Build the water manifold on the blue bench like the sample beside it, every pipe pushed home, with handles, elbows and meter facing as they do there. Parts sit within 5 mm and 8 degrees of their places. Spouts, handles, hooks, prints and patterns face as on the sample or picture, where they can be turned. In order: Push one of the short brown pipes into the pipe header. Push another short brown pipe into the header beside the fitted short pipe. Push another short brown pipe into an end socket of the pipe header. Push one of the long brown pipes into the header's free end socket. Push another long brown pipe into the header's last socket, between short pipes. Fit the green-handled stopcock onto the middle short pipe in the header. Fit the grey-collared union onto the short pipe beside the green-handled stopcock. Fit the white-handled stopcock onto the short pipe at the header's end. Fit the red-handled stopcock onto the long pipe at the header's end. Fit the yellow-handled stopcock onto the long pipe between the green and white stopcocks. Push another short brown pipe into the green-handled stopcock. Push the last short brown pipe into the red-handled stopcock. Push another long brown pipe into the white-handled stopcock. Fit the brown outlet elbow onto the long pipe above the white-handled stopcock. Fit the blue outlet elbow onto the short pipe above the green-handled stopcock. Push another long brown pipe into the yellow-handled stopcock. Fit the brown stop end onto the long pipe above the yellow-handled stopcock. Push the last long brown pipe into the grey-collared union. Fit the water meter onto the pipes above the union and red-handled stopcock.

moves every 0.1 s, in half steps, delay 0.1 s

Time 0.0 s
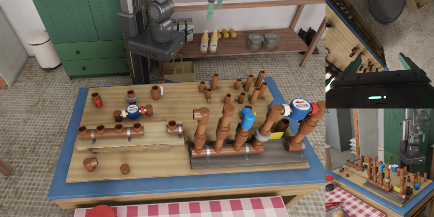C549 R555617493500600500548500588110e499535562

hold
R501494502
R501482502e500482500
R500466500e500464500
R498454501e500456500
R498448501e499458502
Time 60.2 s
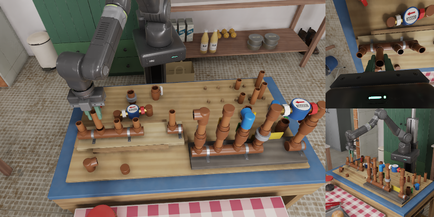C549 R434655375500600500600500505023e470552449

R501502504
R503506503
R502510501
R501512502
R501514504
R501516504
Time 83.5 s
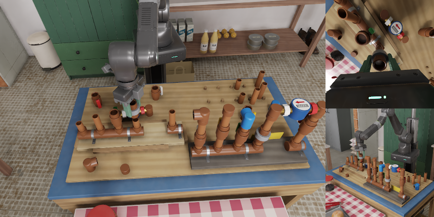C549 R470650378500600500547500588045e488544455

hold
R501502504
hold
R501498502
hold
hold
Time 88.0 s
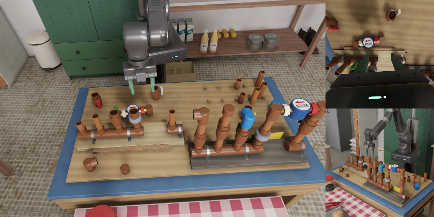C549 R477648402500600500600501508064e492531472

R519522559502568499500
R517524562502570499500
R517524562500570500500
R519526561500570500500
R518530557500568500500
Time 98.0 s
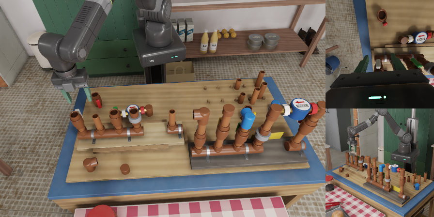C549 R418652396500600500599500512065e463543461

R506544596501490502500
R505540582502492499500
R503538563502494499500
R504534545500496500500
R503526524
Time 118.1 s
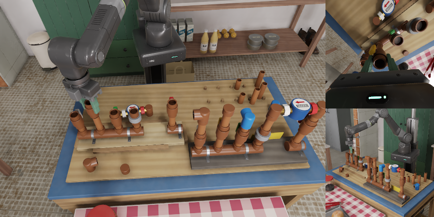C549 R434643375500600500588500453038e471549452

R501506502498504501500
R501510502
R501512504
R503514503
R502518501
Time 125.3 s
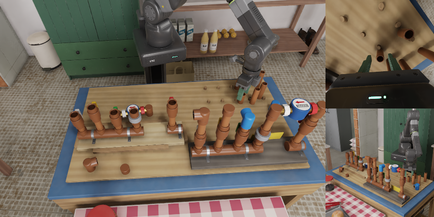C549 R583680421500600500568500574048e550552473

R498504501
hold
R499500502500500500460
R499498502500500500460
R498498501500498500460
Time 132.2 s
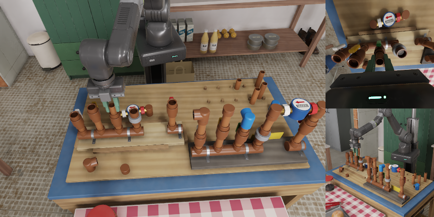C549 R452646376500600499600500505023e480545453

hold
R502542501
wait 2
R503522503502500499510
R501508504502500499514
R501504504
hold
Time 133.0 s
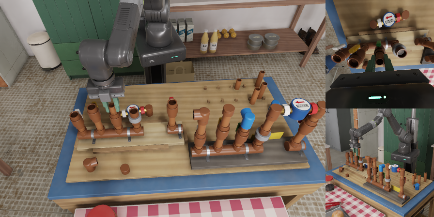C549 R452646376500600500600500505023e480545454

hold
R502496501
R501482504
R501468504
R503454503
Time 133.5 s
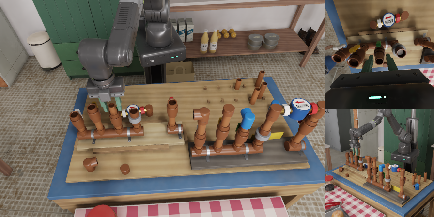C549 R452645376500600501600500505037e480545454

R510446506
R533460520500494500500
R561480533500486500500
R588502546500480500500
R605518555500476500512
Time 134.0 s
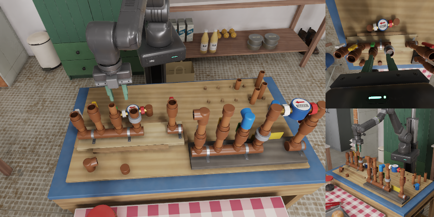C549 R461635381500600500599500512037e484539461

R613526560500474500500
R613526560500474500500
R611528560500476500500
R611528560500476500500
R613528560499474498500
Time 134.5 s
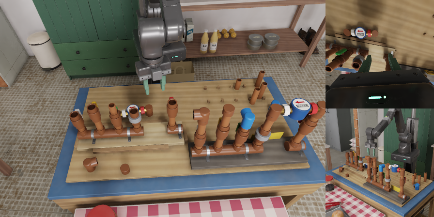C549 R492643397499600500594501535049e497532472

R613528560499474498500
R611528560500476500500
R611528560500476500500
R611528560499474498500
R610526558501474498500
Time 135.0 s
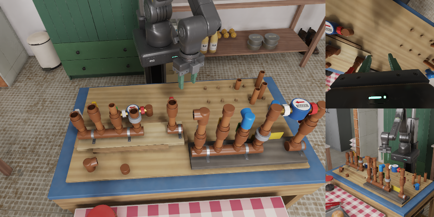C549 R523651413499600500582501557049e510529479

R610526558502476499500
R611528560500476500500
R611528560499474498500
R610528558501474498500
R610528558501474498500
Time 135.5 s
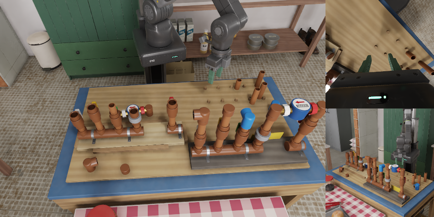C549 R551658427499600500568501573049e525531485

R608528557499476498500
R598526551499478498500
R585524544499480498500
R566526533501486498500
R546528524502490499500
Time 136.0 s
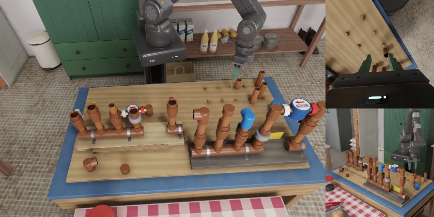C549 R581667442500600499549501587049e541537489

R525524514500494500500
R506518507
R499510502
hold
hold
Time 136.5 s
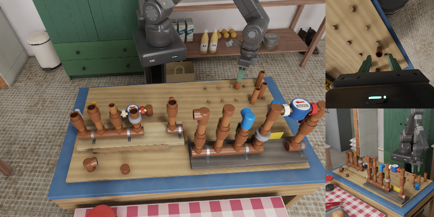C549 R586672445499600500546500589049e548541489

R496498501
hold
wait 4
R494498500
hold
hold
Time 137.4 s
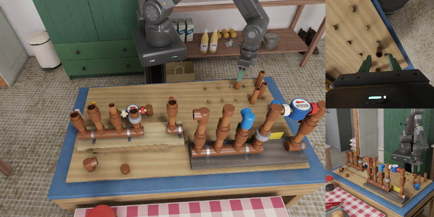C549 R585672445500600500546500589049e548541489

hold
R496510501
R494524500
R496538499
R498544499
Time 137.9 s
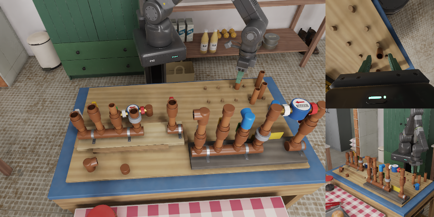C549 R585675445499600500546500589049e549542488

R496534501
R496516501
R496504501
R498500501
R501498502499500498460
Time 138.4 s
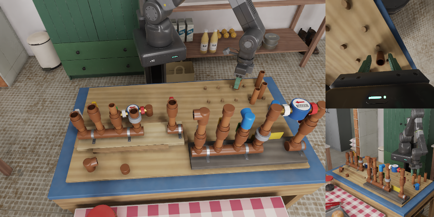C549 R584682444499600500546500589049e553546485

R499498502499500498460
R498498501500500500460
hold
R498498501500500500460
R499498502500500500474
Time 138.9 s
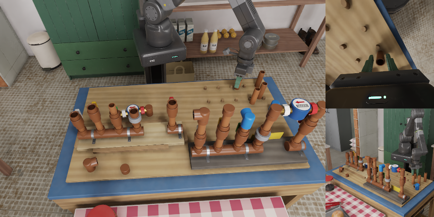C549 R585682444500600500546500589026e553546485

hold
hold
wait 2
R496498501
hold
hold
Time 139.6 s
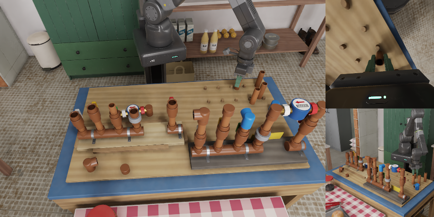C549 R584682445500600500546500589023e553546485

hold
R498484501
R498468499
R488452493500504500500
R472440481500510500500
R447436461500518500500
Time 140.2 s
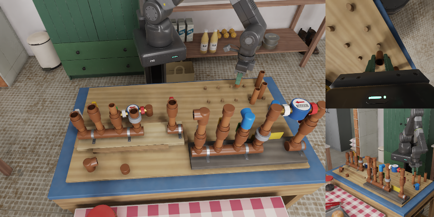C549 R584676444500600500547500588023e549543487

R425438442500526500500
R414442431500532500500
R409444428500534500500
R409446428500534500500
R407446429501532502500
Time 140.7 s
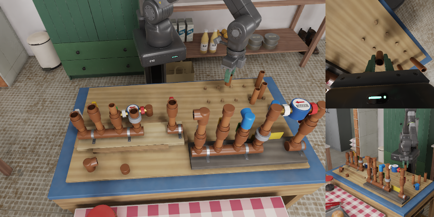C549 R564660428500600500568499574023e532534484

R407446429499532502500
R409448428498534501500
R409446428498534501500
R409446428501534502500
R409446428501534502500
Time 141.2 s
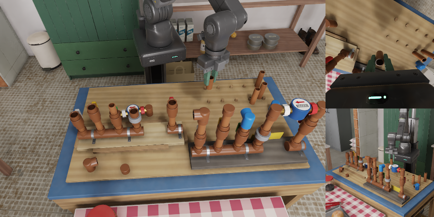C549 R539645408500600500587500549023e517531479

R409448430500534500500
R412450431498532501500
R417452434498530501500
R428458444500526500500
R439470453500524500500
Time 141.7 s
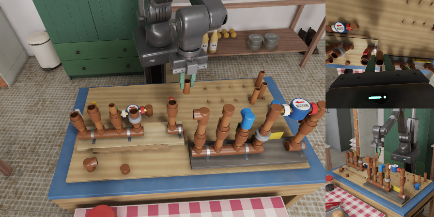C549 R515631388500600500598500519023e507533472

R455490465501518502500
R471506477499512502500
R487516489
R496516499
hold
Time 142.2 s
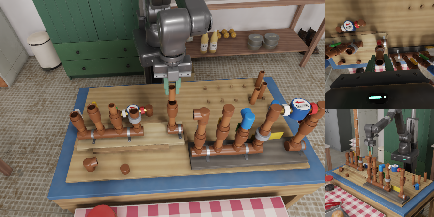C549 R504630379500600500600500505023e503536465

R501502502
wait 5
R501498504
hold
hold
hold
R501502502
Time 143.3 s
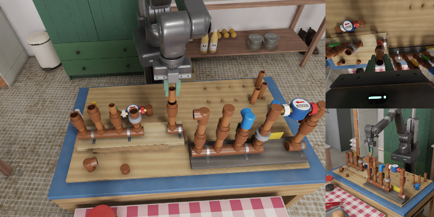C549 R504631379500600500600500505023e503537465

R501508502
R501512502
R501514502
R501516502
R501518502
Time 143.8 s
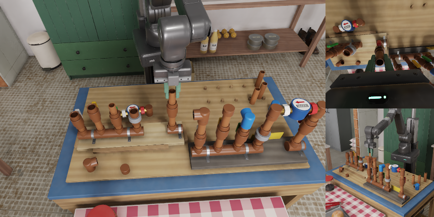C549 R504634379500600500600500505023e503537464

R501526502
R499536502502500499500
R499542502
R501544502
R501542502
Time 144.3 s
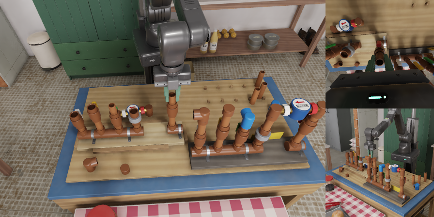C549 R504638379500600500600500505023e504539462

R501546502
hold
hold
R501544502
R501540502
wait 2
R501522502502500499510
R501508502502500499514
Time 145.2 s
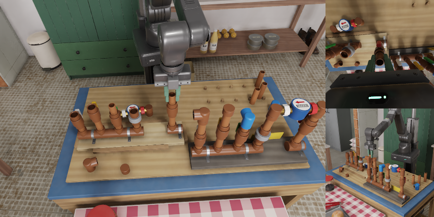C549 R504638379500600499600500505023e504539462

R501504502
hold
hold
R499494504
R499482502
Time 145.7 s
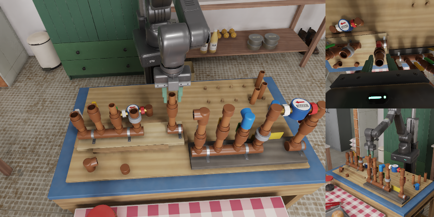C549 R504638379500600500600500505037e504539462

R501468502
R503450503
R508440506500496500500
R530454517500484500500
R558476527500472500512
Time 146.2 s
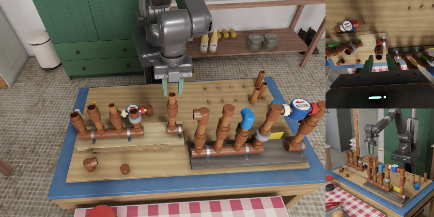C549 R505630379500600500600500505037e503536466

R584502539500460500500
R600522546500452500500
R605536549500450500500
R605542549500448500500
R605544549500448500500
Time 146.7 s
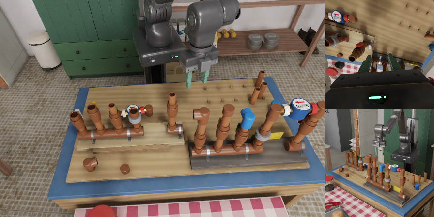C549 R528630389500600500590500543049e512533473

R606542551500448500500
R605542549499448498500
R605542549499448498500
R605542549500448500500
R605542549500448500500
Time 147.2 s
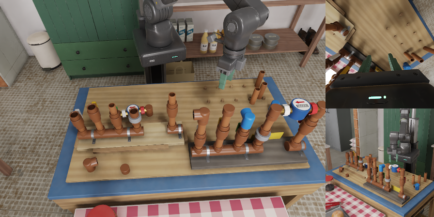C549 R557642402500600500558500581049e526536476

R603544550501450498500
R603542548501450498500
R594540544499454498500
R582538539499460498500
R563534530499468498500
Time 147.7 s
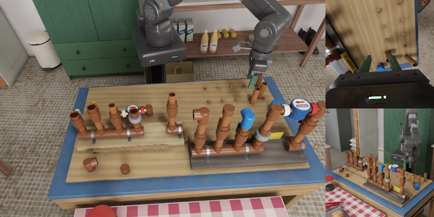C549 R586654415499600500514500599049e542543478

R546534522500476500500
R524528512500486500500
R507520504
R499510502
R497502503
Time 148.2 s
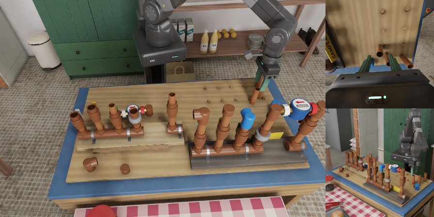C549 R597662420499600500495500600049e551549478

hold
hold
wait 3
R496496499
hold
hold
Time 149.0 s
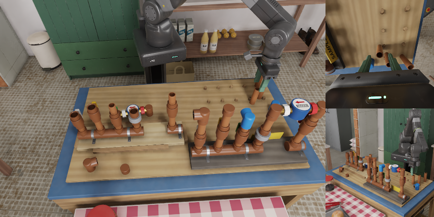C549 R597663420500600500495500600049e551549478

hold
R498512501
R498528501
R498546501
R496552501
R498538501
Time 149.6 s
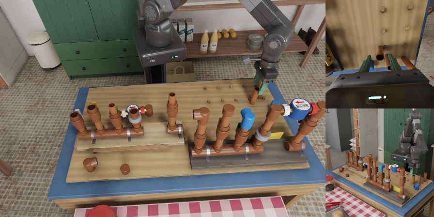C549 R597669420499600500495500600049e553552476

R498520501
R499506502
R497500503
hold
R496498501500500500460
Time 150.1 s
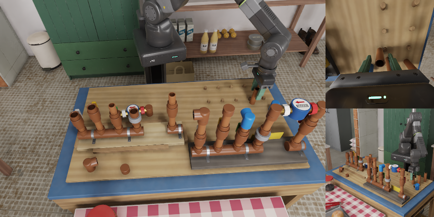C549 R597675420500600500495500600049e555555475

R498498501500500500460
R498498501499500498460
hold
R496498501500500500461
hold
hold
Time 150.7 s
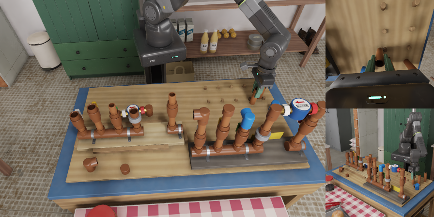C549 R597675420500600500495500600023e555555475

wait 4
R499484502
R496468501
R483452499500504500500
R462444498500508500500
R427446494500516500500
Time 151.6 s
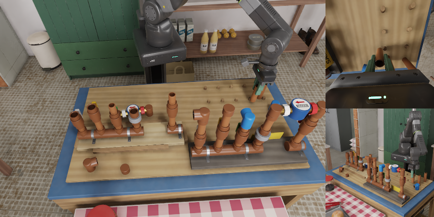C549 R596671420500600500496500600023e552551476

R399452489500524500500
R382458488500528500500
R378462487500530500500
R376464487500530500500
R376466487501530502500
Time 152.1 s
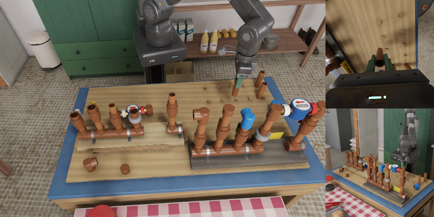C549 R569657417501600500519500598023e534538479

R376466487501530502500
R376464487501528502500
R376464487500530500500
R377464485500530500500
R377464483501530502500
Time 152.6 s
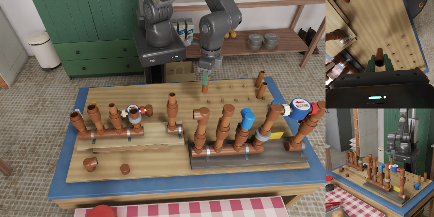C549 R535648413501600500546500589023e515530481

R378464481499528502500
R379464478499528502500
R380464474501530502500
R381466469501530502500
R382466465500530500500
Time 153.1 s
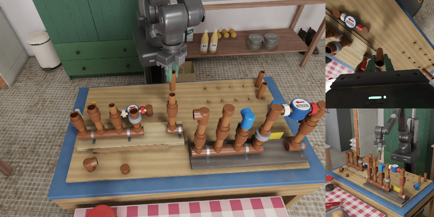C549 R502638407500600500569500573023e501526483

R383464460500530500500
R384464458501528502500
R386464456499528502500
R387464455499530502500
R388466457500530500500
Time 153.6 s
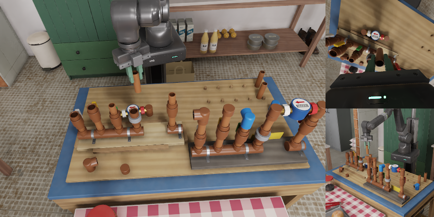C549 R470628396500600500586500551023e489529477

R388466457500530500500
R386466456499530502500
R387468455499530502500
R390478458500528500500
R395492461500526500500
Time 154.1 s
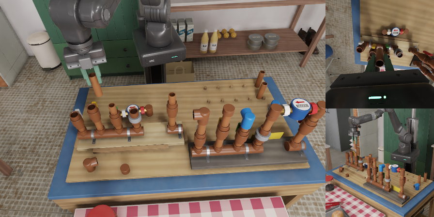C549 R438620383500600500597500524023e475537465

R414518468498522501500
R437540476499518502500
R463552486499510502500
R484552494500504500500
R498538501500502500500
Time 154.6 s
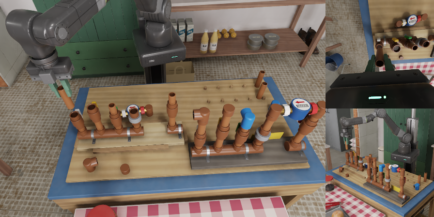C549 R417625375500600500600500506023e463550453

R501524504
hold
hold
R503498503
hold
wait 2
